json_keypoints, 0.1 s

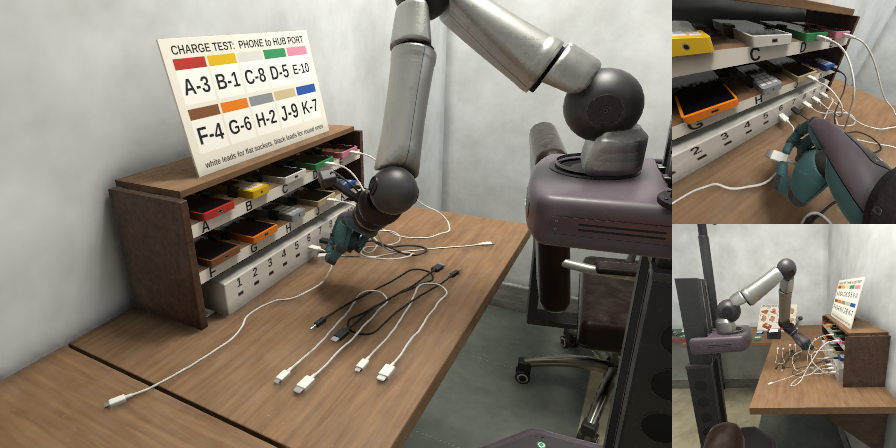R 504 141 58, 46 21 -86, 41 -91 0, 4, tips 18 33 107, 18 59 108, 7 45 63, -10 43 56, -22 42 51. Base. Camera 111 922 479, 40 -84 -37, -91 -41 -5
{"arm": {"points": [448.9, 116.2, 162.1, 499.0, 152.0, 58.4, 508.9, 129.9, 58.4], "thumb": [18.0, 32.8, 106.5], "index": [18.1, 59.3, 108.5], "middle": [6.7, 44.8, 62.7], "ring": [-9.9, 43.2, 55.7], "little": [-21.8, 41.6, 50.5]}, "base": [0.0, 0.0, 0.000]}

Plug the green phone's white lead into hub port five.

{"arm": {"points": [459.1, 105.6, 145.5, 518.7, 118.8, 41.7, 519.8, 98.8, 41.7], "thumb": [18.9, 43.8, 100.5], "index": [20.5, 47.3, 101.5], "middle": [6.7, 44.8, 62.6], "ring": [-10.1, 43.4, 55.6], "little": [-21.1, 40.8, 51.2]}}
